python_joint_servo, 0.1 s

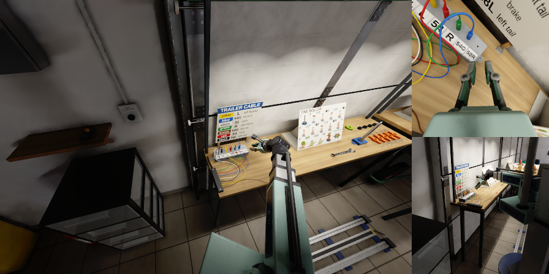R joints -1 87 49 53 32 -61 -91, 713 116 102, 44 47 -76, 90 -23 38, 19. Torso joints 614. Base. Camera 31 199 807, 66 25 -71, 35 -93 0
arm.servo_j([-0.016, 1.520, 0.049, 0.053, 0.561, -1.060, -1.594])
arm.gripper.move(0.019)
torso.move(0.614)
base.move(0.000, 0.000, 0.000)

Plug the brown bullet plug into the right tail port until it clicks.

arm.servo_j([0.002, 1.534, 0.038, 0.042, 0.414, -0.984, -1.688])
